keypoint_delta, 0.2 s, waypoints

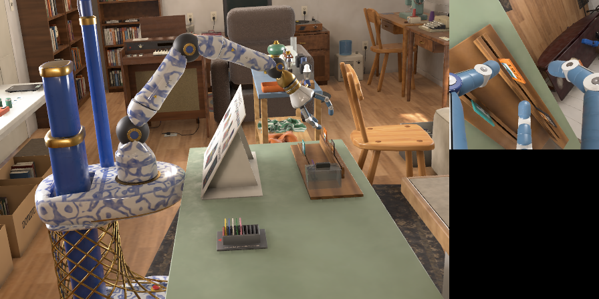R 313 592 2020, 62 79 1, 40 -31 -86, 66, tips 0 -41 147, 35 21 147, -35 21 147. Base. Camera 721, -2 32 95, 100 6 0

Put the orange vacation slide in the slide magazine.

R509510500500501504504498496t500500500i500499500m501500500 B500500500
